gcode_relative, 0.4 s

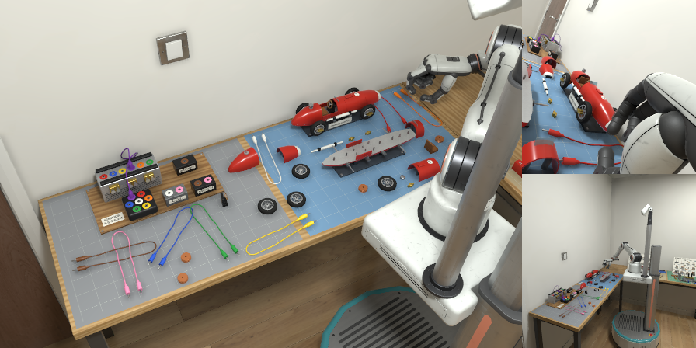R 543 -358 85, 22 47 -86, 60 63 50, 9, tips 24 45 155, 25 88 156, 9 61 105, -14 57 94, -30 56 85. Base. Camera -426 862 1269, 58 -37 -73, -54 -84 -1

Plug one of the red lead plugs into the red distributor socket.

G91 G1 X2.5 Y9.2 Z-1.8 A-9.8 B17.3 C14.2 S8.9
